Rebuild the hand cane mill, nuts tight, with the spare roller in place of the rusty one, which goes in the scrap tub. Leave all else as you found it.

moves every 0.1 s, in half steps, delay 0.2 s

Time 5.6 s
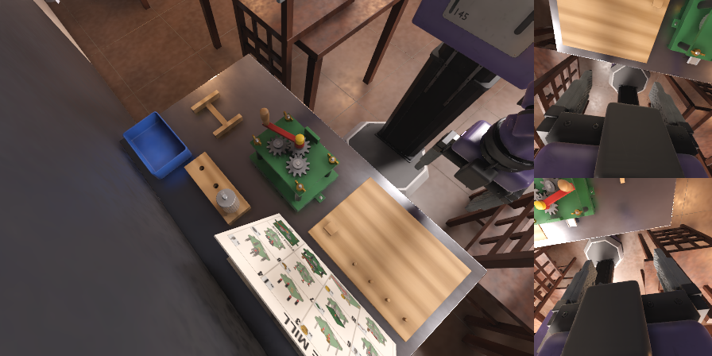C569 R492590387500600500434500575094e532555458 L572615287500600500434500575094e651541309

hold
B500500496
B500500485
B500500469
R499500504 B500500453
L496498507 B500500441
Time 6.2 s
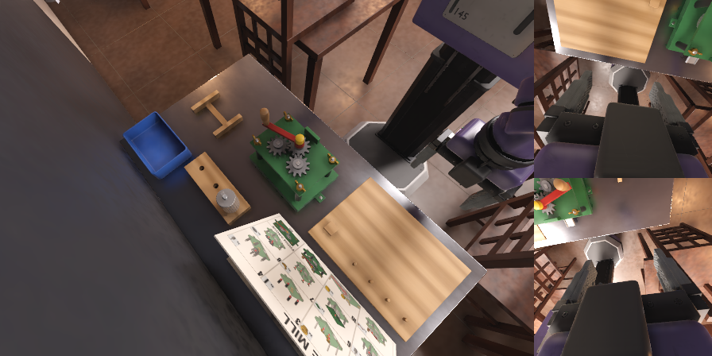C569 R492590393500600500437500578094e535555462 L567615290500600500437500578094e647541308

R499500507 B500500433
R500500506 B500500429
L500500500 B500500427
B500500429
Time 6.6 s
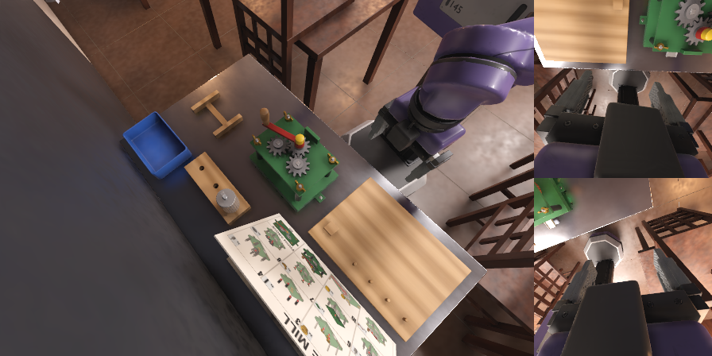C569 R492591423500600500453500588094e547556482 L546615307500600500453500588094e628541310

B500500434
B500500443
B500500455
B500500469
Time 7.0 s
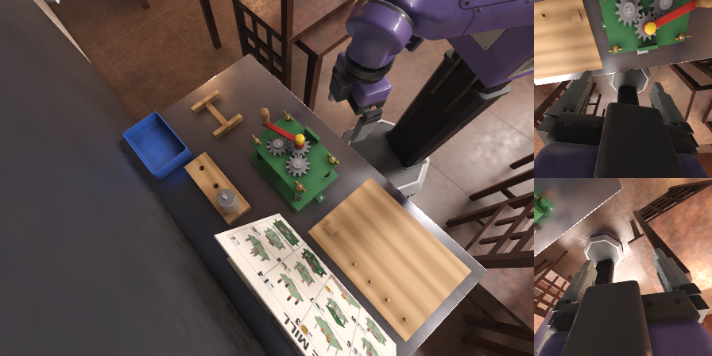C569 R498591452500600500471500596094e564556499 L528615328500600500471500596094e609541314

R500498494 L503500494 B500500485
R500498492 B505500496
B515500501
B529500501
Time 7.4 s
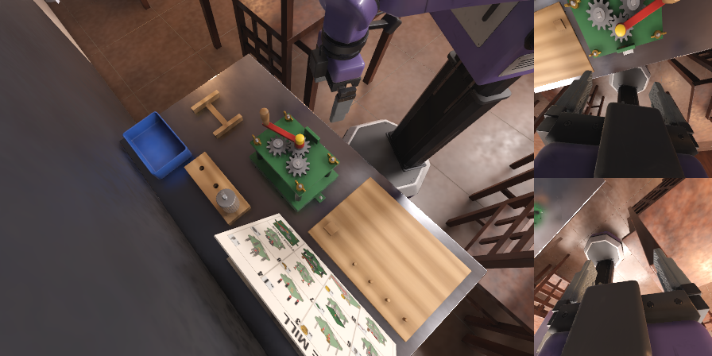C569 R501590460500600500477500597094e569556504 L524615335500600500477500597094e603541316

B542500501
B552500500
B559500500
B562500500
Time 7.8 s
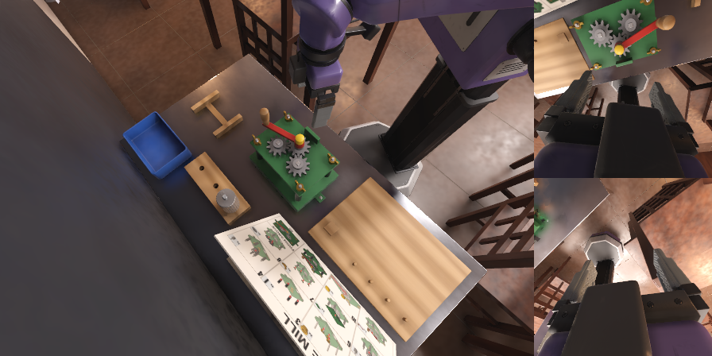C569 R485590456500600500476500597094e553555500 L508615330500600500477500597094e588541312

B561500500
B557500500
B550500500
B540500500
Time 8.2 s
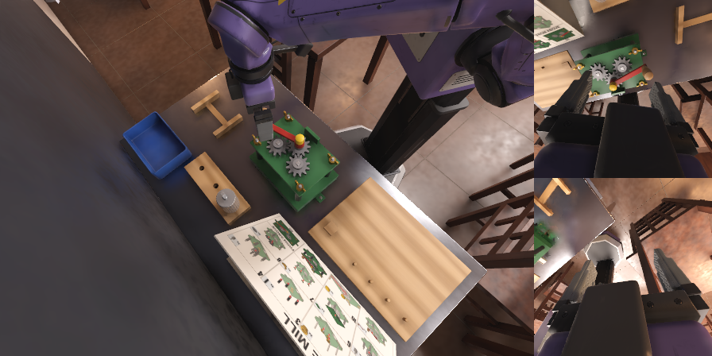C569 R459591449500600500476500597094e528555493 L482615324500600500477500597094e563541306

B527500500
B513500500
B503500507
B499500520
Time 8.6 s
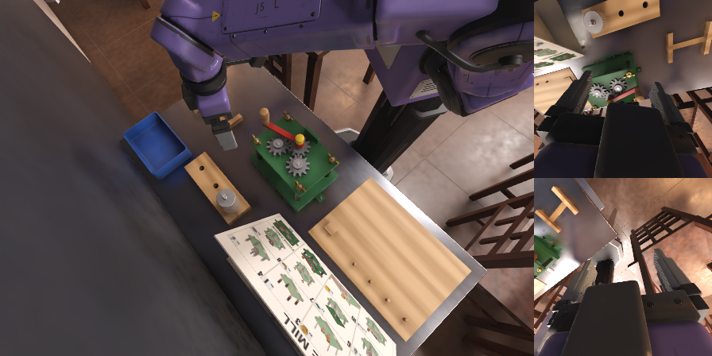C569 R446591446501600500476500597094e516555490 L469616321501600500477500597094e550541303

L507496499 B499500537
R496502493 B500500552
L497504491 B500500563
L499504493 B500500569
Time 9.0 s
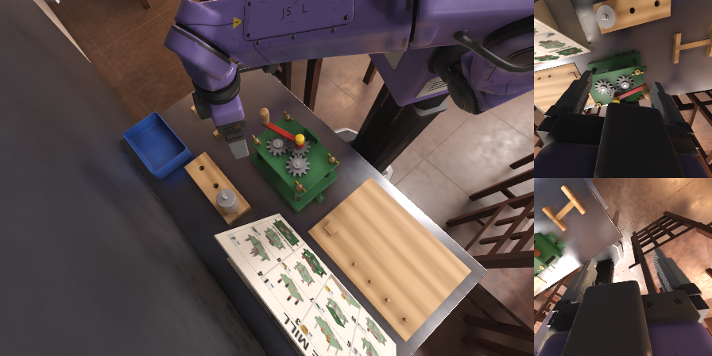C569 R443590433500600500467500594094e507555483 L479615311500600500467500595094e560541300

R503498497 B500500570
B500500567
B500500559
B500500547
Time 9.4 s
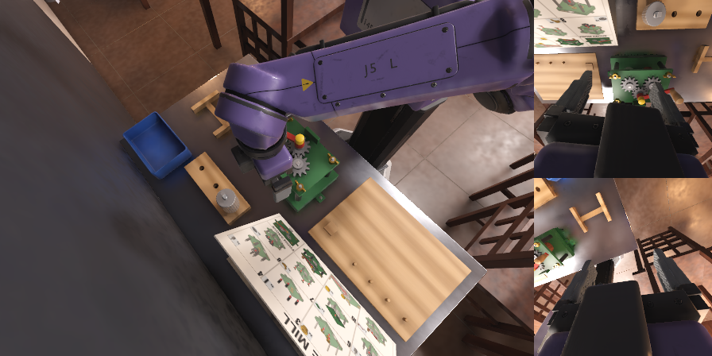C569 R438590402500600500449500586094e490555464 L498615289500600500449500586094e579541296

B500500532
R499500504 B500500516
R500500508 L497498506
hold
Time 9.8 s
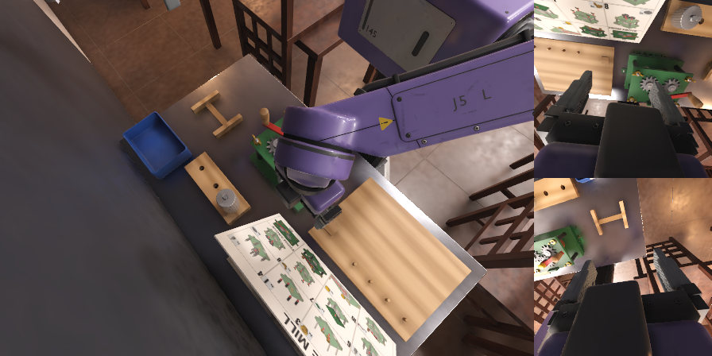C569 R438591385500600500440500580094e484555453 L509615280500600500440500580094e590541295

hold
hold
hold
hold
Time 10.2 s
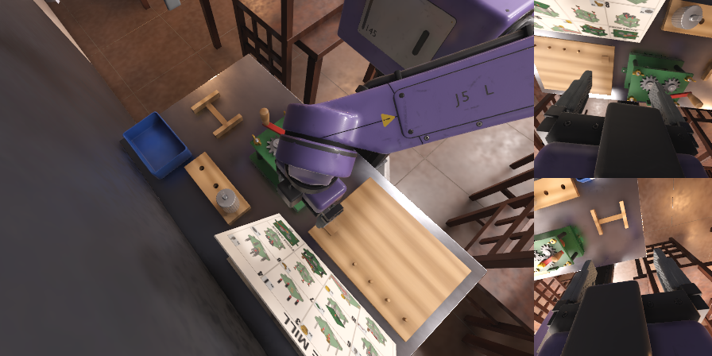C569 R438591387500600500440500580094e484556454 L509615281500600500440500580094e589541296

hold
hold
hold
hold
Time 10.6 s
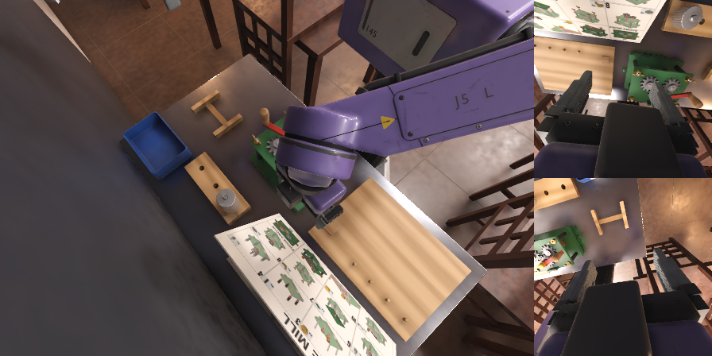C569 R438591387500600500440500580094e484556454 L509615281500600500440500580094e589541295

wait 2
R500502500500496500500
R500506503501490501500
R500510503501482504500
R500516503501474504500
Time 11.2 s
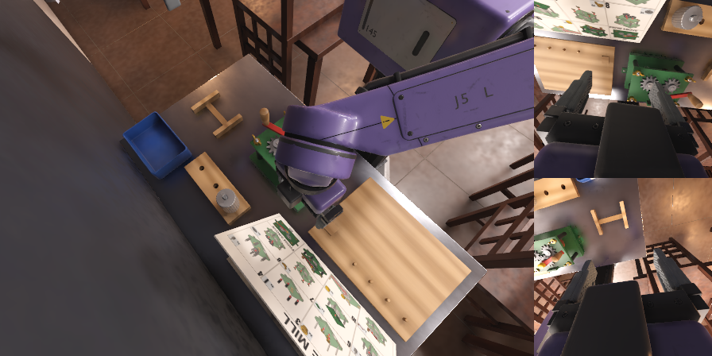C569 R438591387500600500439500579094e484556454 L509615281500600500440500580094e589541295

R501522504501462507500
R501528504503452509500e504502516
R504534504504442510500e507502518
R507538504506434509500e505504520
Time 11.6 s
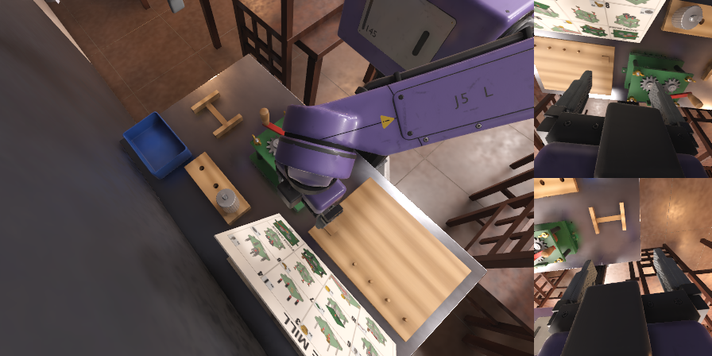C569 R438594387497600501426497568094e484557457 L509615281500600500440500580094e589541295

R510544501506424509500e504510524
R514550500507414510500e505510526
R520556497506404511500e507514530
R527560493507396513500e507516533
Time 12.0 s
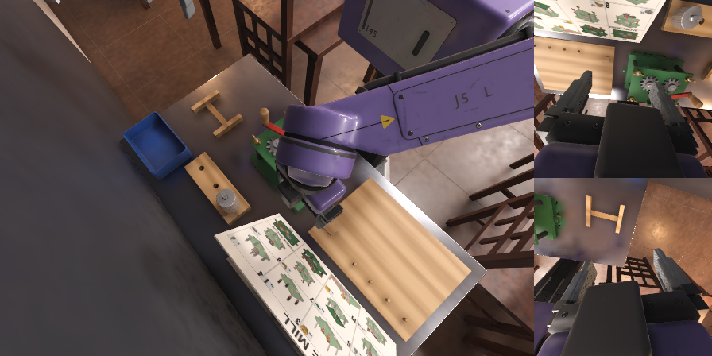C569 R439601388491600501406491533094e485558460 L509615281500600500440500580094e589541295

R535564490507388513500e505518534
R544568485507380513500e507520535
R547568476506372517500e507522535
R520552458503366534500e505522528
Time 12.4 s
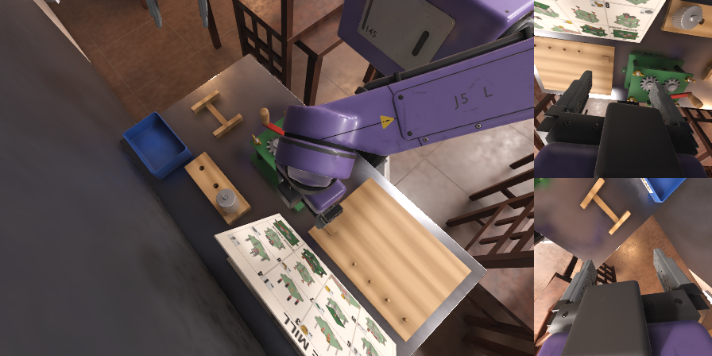C569 R444611387484599497406483471094e486561466 L509615281500600500440500580094e589541295

R464516432498372561500e500516517
R412472410492384583500e496510504
R389432393491392599500e493504493
R393406383493396607500e492502491
